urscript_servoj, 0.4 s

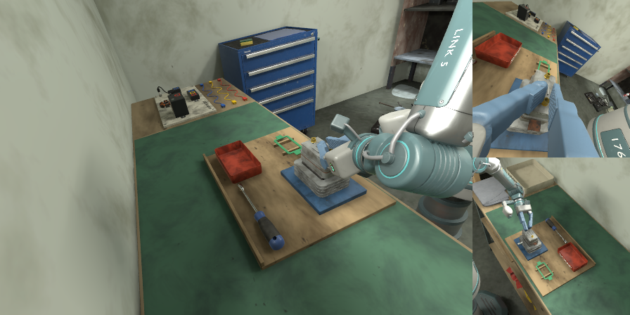R joints -12 49 102 -52 82 -40, 499 -96 992, -29 -86 -42, -95 21 23, 9. Torso joints 243. Base. Camera 863 238 1317, -29 -77 -57, -87 46 -16
servoj([-0.2143, 0.8543, 1.7768, -0.9048, 1.4270, -0.6896])
rq_move(230)
set_torso([0.243])
set_base([0.000, 0.000, 0.0000])

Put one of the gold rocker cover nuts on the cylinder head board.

servoj([-0.2635, 0.7740, 1.9779, -1.1425, 1.2719, -0.6493])
rq_move(239)
set_base([0.000, 0.000, -0.0001])
